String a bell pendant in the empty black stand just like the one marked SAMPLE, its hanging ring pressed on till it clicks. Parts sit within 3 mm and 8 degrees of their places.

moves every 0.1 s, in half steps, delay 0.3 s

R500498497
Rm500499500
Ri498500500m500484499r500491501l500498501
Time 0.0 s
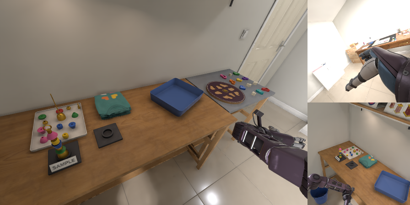C540 R640598334580529553559480422081t513490603i518589604m503590605r489590602l476588586e588560272

Ri496500500m500463488r500464495l502480506
Ri496500500m501452468r502446473l505455497
Ri497500500m502463463r502455456l506448474
Rm502483472l504466460
Rr501496480l502488467
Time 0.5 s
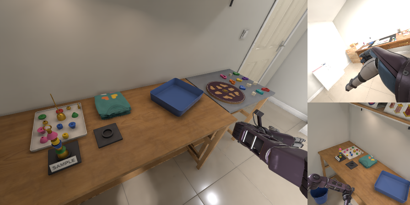C540 R640598334580529553559480422074t513490603i515589604m503563600r489567602l477577590e588560272

Rm500499494l500499487
Rm500500496r500500498l501500498
Rr500501496l500501498
R498496501503498498500r500500498l501500499
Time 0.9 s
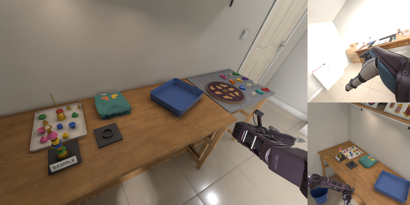C540 R640598334580529553559480422061t513489603i513589604m505537566r492533559l482532553e588560272

R499492506506498498500r500500498l500500499
R499486513509496496500r500500499l500500499
R499480520514492495500
R498476526517490493500
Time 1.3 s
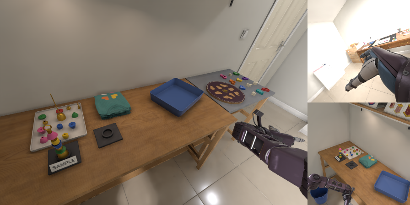C540 R640598335580528554560480422061t513489603i513589604m505537563r492533556l482532551e588560272

R496472530521488492500
R495466535525486490500
R492462537528484488500e514518502
R487458541531480485500e516522501
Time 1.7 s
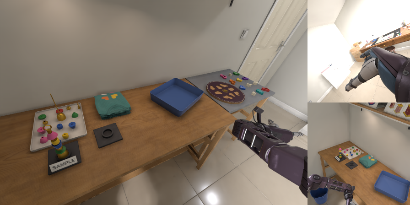C540 R640593340577519560563486424061t513489603i513589604m505537563r492533556l482533550e589560273

R481454543533476484500e515520504
R475450544536472485500e515518504
R465450544536468485500e517518503
R457450543536464482500e520520503
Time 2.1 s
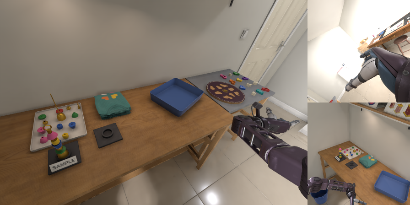C540 R638585350570498572572495430061t513489603i513589604m505537563r492533556l482533550e592563274

R447450540536460482500e521522502
R437452535538454481500
R426458530537450479500
R414458524537444476500
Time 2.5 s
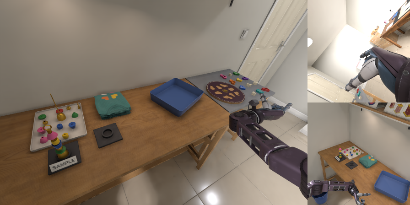C540 R630573360549470582586501449061t513489603i513589604m505537563r492533556l482533550e595567275

R400452514539436472500
R382438503545426466500
R359420487550412460500
R348410468551406454500
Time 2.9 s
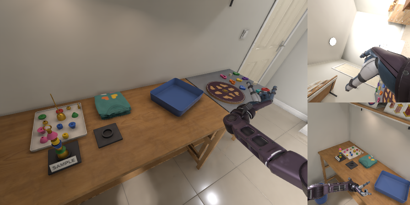C540 R612563367511443582599496484061t513489603i513589604m505537563r492533556l482533550e600571276

R344412449546406451500e515510504
R349422435538412446500e507504503
R359438428527422442500e505502504
R367456425521430436500e509500506
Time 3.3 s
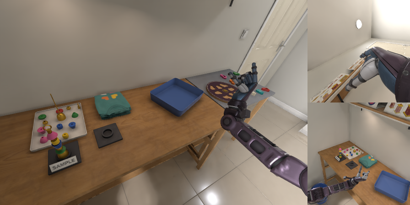C540 R580546363448427544585463538061t513489603i513589604m505537563r492533556l482533550e605575276

R378474427513442432500e509498509
R389490436508460431500e507498507
R402494447509484430500e509500506
R417478463520520435500
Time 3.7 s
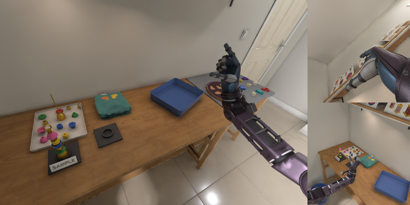C540 R549536347411455492531428563061t513489603i513589604m505537563r492533556l482533550e605575277

R451448486538556456500e515506504
R492422503555578481500e515508504
R529414514561590496500e514512500
R557426521554596501500e514516495
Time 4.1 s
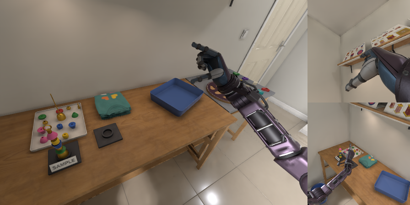C540 R529535338401501490493418557061t513489603i513589604m505537563r492533556l482533550e607575278

R573446527542598497500e511516492
R578466528526594489500
R576484525510586483500e508510494
R562498522495574476500e508502501
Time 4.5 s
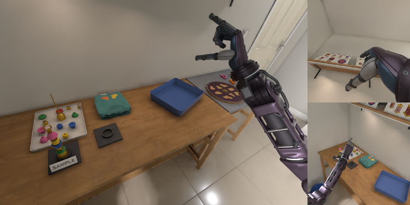C540 R536520345416499554513402518061t513489603i513589604m505537563r492533556l482533550e611577279

R526504509484546474500e511488519
R479500491478510476500e517470537
R440498474477478482500e519454551
R421500465475460486500e521446554
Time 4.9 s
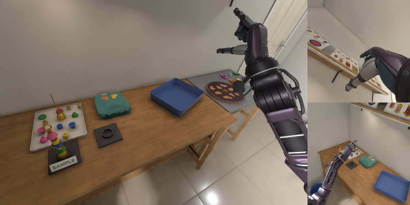C540 R552518351458505591505400507061t513489603i513589604m505537563r492533556l482533550e613579278

R422506462472454488500e524440554
R431514461469456487500e527436552
R446524465466460487500e531436547
R459534470464466484500e533434543
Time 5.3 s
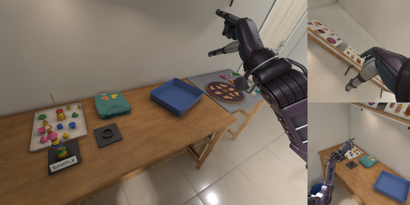C540 R539519346446526580489403524061t513489603i513589604m505537563r492533556l482533550e617571287

R475542478462472480500e534438537
R490546485461478479500e535440532
R502548489459482480500e537442528
R514546495460488482500e536444523
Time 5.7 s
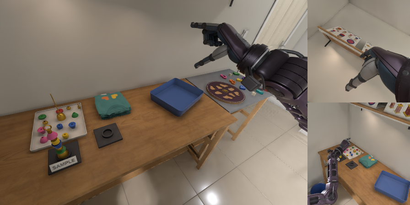C540 R528526340433549555471414541061t513489603i513589604m505537563r492533556l482533550e623558297

R524546500459494480500e537444521
R531544503460498482500e534448517
R537542503461502483500e534454513
R540538504461504483500e531458510
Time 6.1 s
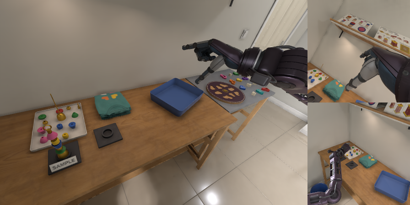C540 R529538338436571530455434560061t513489603i513589604m505537563r492533556l482533550e630547302

R541532506465506485500e527460508
R542528504466508487500e531462505
R542524504468510489500e527470503
R541520503471510491500e524474503
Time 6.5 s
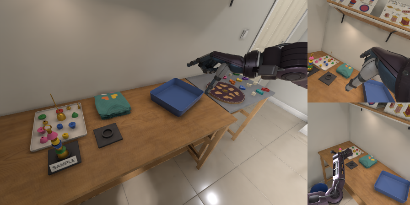C540 R537547339446583509450459576061t513489603i513589604m505537563r492533556l482533550e637537305

R537516503475508493500e526476502
R533512501478508493500e521480502
R529510499479508495500
R526510499482508495500
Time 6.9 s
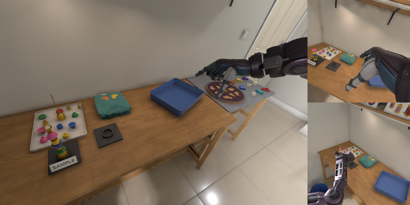C540 R546553339452587494454481587061t513489603i513589604m505537563r492533556l482533550e643531306

R522506499485506496500
R516504498489504498500
R510502498492504499500
R505500497
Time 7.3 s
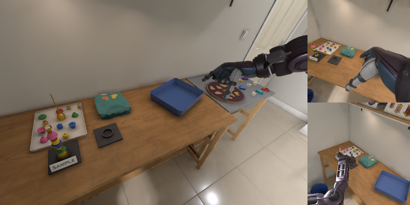C540 R553555340453587484459495591061t513489603i513589604m505537563r492533556l482533550e647528306

R502498496
hold
hold
hold
hold
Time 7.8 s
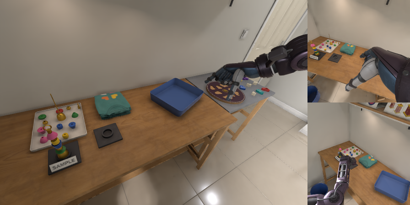C540 R555556340454586480461500592061t513489603i513589604m505537563r492533556l482533550e648528306

hold
R498498494
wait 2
R499498496
hold
B501500500
B505499502
B510498505
B516497508
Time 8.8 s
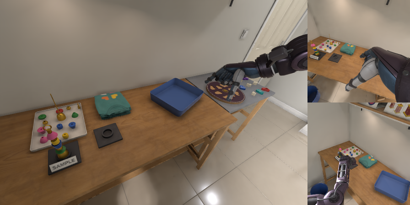C540 R555556339454587480461500592061t513489603i513589604m505537563r492533556l482533550e648528306

B522497510
B527496512
B532495515
B537494517
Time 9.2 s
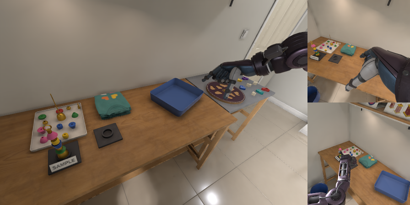C540 R551555342454586480459500591061t513489603i513589604m505537563r492533556l482533550e645528310

B542494519
B547494521
B550493523
B554492525
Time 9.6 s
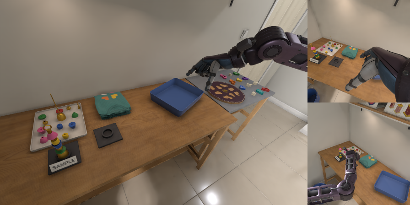C540 R539555351455587478455500590061t513489603i513589604m505537563r492533556l482533550e634528323

B556492526
B560492528
B562492529
B564491529
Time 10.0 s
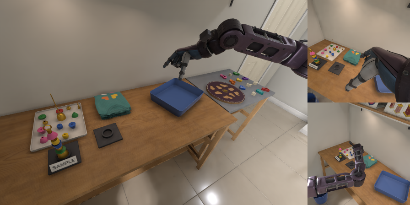C540 R518556365457587475449500586061t513489603i513589604m505537563r492533556l482533550e615528344

B564491529
B566491530
B565491530
B565491530
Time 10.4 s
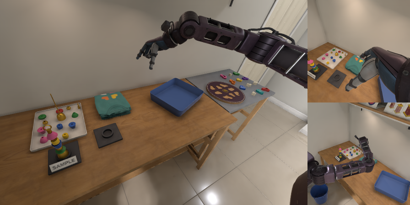C540 R490556380459587471442500581061t513489603i513589604m505537563r492533556l482533550e589528367

B566491530
B565491530
B562491529
B559492528
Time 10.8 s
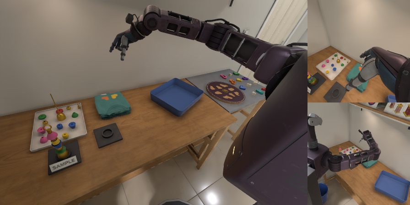C540 R460556393462587467435500576061t513489603i513589604m505537563r492533556l482533550e560528389

B556492526
B554492525
B551493523
B546494521
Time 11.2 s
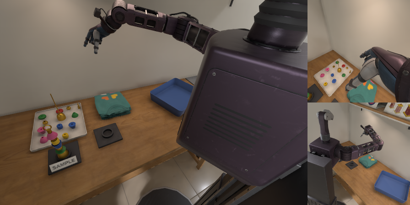C540 R430556403465587464428500570061t513489603i513589604m505537563r492533556l482533550e530528408

B542494519
B538494517
B532495515
B527496513
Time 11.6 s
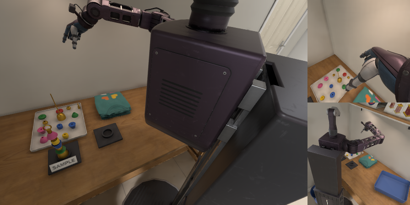C540 R405556409468587462423500564061t513489603i513589604m505537563r492533556l482533550e504528421

B522496510
B517497508
B511498505
hold
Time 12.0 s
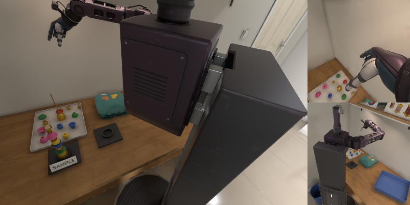C540 R389556412470587460420500561061t513489603i513589604m505537563r492533556l482533550e487528429

hold
hold
hold
hold
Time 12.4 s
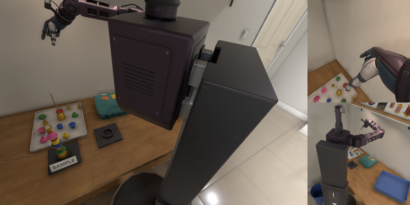C540 R383556413470587460420500559061t513489603i513589604m505537563r492533556l482533550e481528431

hold
R500502497
R502506496e501508502
R502514496e501518502
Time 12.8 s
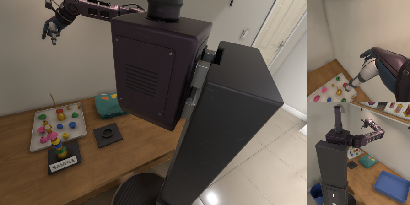C540 R383556413470587460420500559061t513489603i513589604m505537563r492533556l482533550e481528431

R502524496e501528502
R500532497e501534502
R500538497e501540502
R500546497e501546502
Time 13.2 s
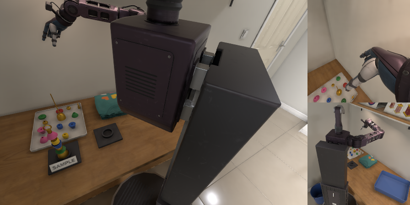C540 R383558413470587460420500559061t513489603i513589604m505537563r492533556l482533550e481530431

R502552496e503552500
R502552496e504548502
R500548497e503546500
R500536497e500540500
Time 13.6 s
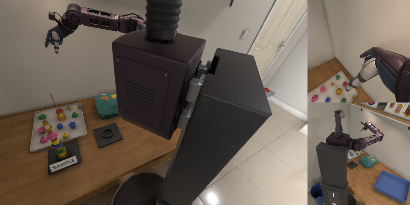C540 R383566413470587460420500559061t513489603i513589604m505537563r492533556l482533550e481538431

R500532497e501534502
R502536496e501538502
R503544498e501546502
R500546497e501548502
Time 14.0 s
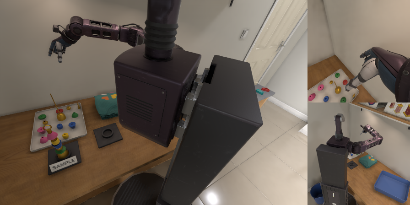C540 R383576413470587460420500559061t513489603i513589604m505537563r492533556l482533550e481548431

R500546497e500548500
R500544497e500546500
R502538496e501542502
R500538497e500542500
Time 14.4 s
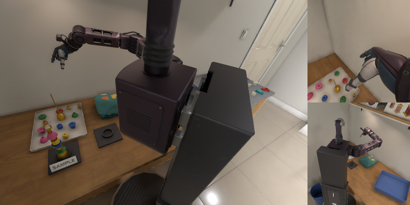C540 R383586413470587460420500559061t513489603i513589604m505537563r492533556l482533550e481557431

R500542497e500544500
R500542497e500544500
R502544496e501544502
R502544496e501544502
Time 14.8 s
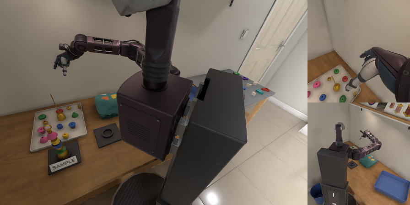C540 R383595413470587460420500559061t513489603i513589604m505537563r492533556l482533550e481566431

R500544497e501546502
R500546497e500548500
R500544497e500548500
R500544497e501546502
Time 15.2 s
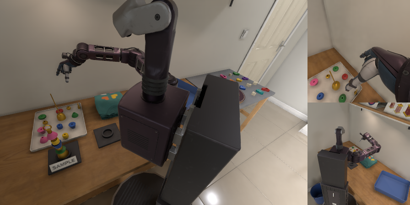C540 R383604413470587460420500559061t513489603i513589604m505537563r492533556l482533550e481576431

R500544497e501546502
R500544497e501546502
R502544499e501548502
R502546499e501548502
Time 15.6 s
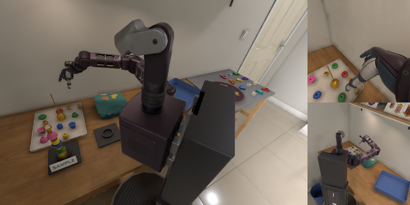C540 R383614413470587460420500559061t513489603i513589604m505537563r492533556l482533550e481586431

R502546496e501546502
R502542496e500544500
R500530497e500536500
R500524497e500530500
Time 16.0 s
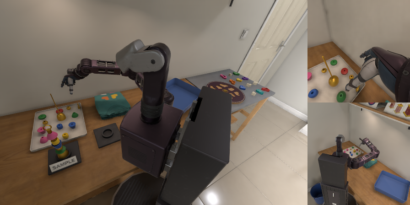C540 R383624413470587460420500559061t513489603i513589604m505537563r492533556l482533550e481596431

R500516497e500522500
hold
hold
R500500497
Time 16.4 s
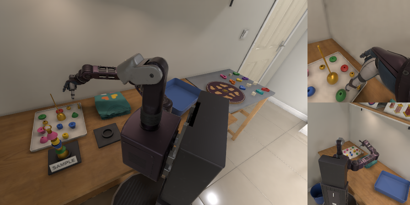C540 R383631413470587460420500559061t513489603i513589604m505537563r492533556l482533550e481604431

hold
hold
Rt500502501i500498501
Rt500512501i500489501
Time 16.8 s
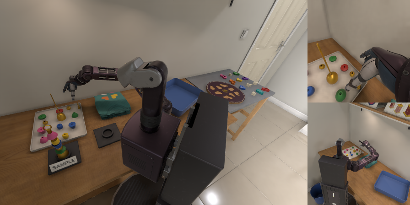C540 R383632413470587460420500559061t513489603i513589604m505537563r492533556l482533550e481605431

hold
Rt500512500
Rt500508501i500492501m500500499
Rt500502500i500497500m500500499
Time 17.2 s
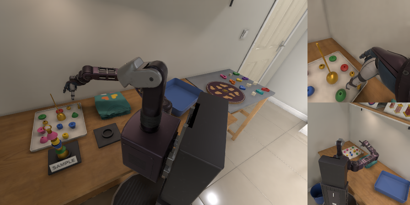C540 R383632413470587460420500559051t513496605i513582605m505537563r492533556l482533550e481605431

Rm499500500
Rt500499499m500500501
hold
hold
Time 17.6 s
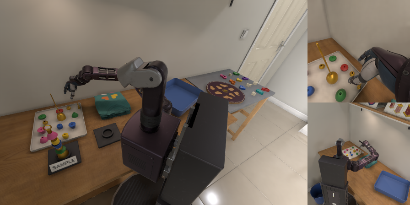C540 R383632413470587460420500559038t513504605i513574605m505537562r492533556l482533550e481605431

hold
R498510487
R494522477
R489534466
R486542459
R483554451
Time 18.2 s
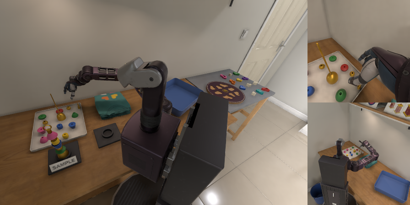C540 R383633412470586460420500559039t513504604i513575605m505537563r492533556l482533550e481605431

R480560448
R480560448502500499500
R484556453
R487548460
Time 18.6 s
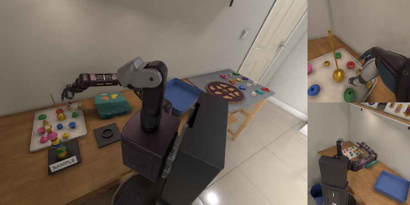C540 R380642404470587460420500559039t513504604i513575605m505537563r492533556l482533550e477610428

R489540471e481520484
R492528481e491510491
R495518489
R498508494
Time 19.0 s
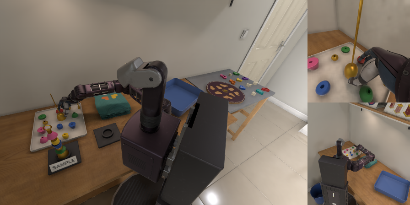C540 R376654395471587460419500559039t513504604i513575605m505537563r492533556l482533550e471617424

R500502497
hold
Rm500500499
hold
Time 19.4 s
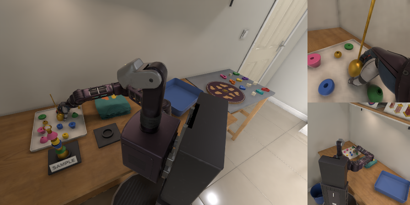C540 R374659392471587460420500559039t513504604i513575605m505537563r492533556l482533550e469618422

hold
hold
R500498500
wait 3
R499498496
R500498493
hold
Rm500500501
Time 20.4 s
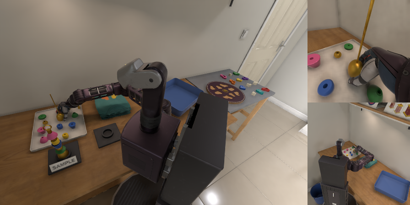C540 R374659393471587460420500559039t513504604i513575605m505537562r492533556l482533550e469618422

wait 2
Rt500506500i500494500
hold
Ri500494500
Rt500504500i500494500
